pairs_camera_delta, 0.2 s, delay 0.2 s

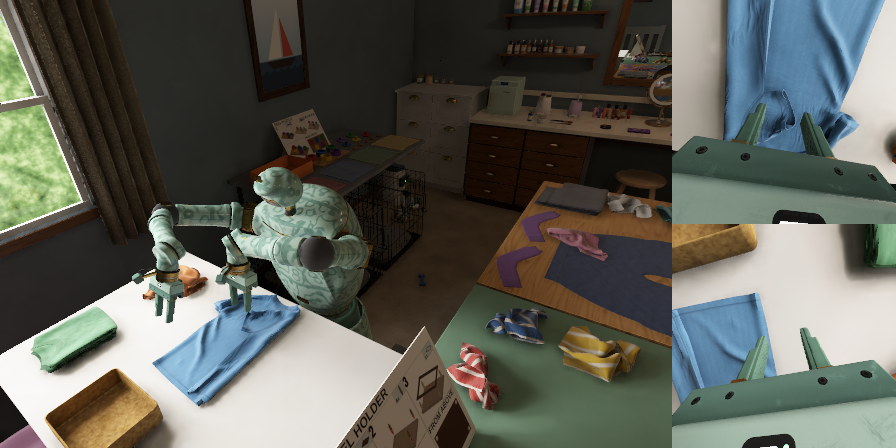R -533 283 1235, -16 96 20, -81 -25 53, 45. L -298 252 1254, -3 93 38, -81 -25 54, 49. Base. Camera 920, -6 -87 -49

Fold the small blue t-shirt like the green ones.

R: position x=+10 y=-36 z=+60 rotation rx=+4.5 ry=+1.3 rz=-3.2 | L: position x=-35 y=+35 z=-55 rotation rx=-4.5 ry=-1.2 rz=+2.8 | base forward=+0 left=+0 turn_left=+0.0
